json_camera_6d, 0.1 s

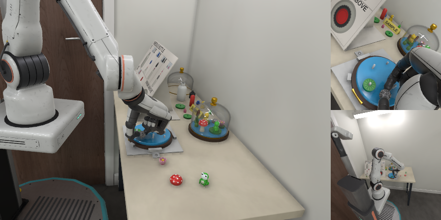R -77 89 796, -20 84 50, 75 -21 63, 8, tips 24 44 155, 25 83 157, 9 64 89, -14 61 79, -31 60 72. Base. Camera 1233, 9 -90 -42
{"arm": {"position": [-0.077, 0.089, 0.796], "rotation": [-0.638, -0.498, 0.587, 0.745, -0.206, 0.635], "gripper": 0.008, "thumb": [0.024, 0.044, 0.155], "index": [0.025, 0.083, 0.157], "middle": [0.009, 0.064, 0.089], "ring": [-0.014, 0.061, 0.079], "little": [-0.031, 0.060, 0.072]}, "base": [0.000, 0.000, 0.000]}

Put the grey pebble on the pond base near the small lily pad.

{"arm": {"position": [-0.078, 0.093, 0.798], "rotation": [-0.637, -0.498, 0.588, 0.746, -0.207, 0.633], "gripper": 0.000, "thumb": [0.025, 0.051, 0.152], "index": [0.027, 0.077, 0.154], "middle": [0.009, 0.064, 0.089], "ring": [-0.014, 0.061, 0.079], "little": [-0.031, 0.060, 0.072]}, "base": [0.000, 0.000, 0.000]}
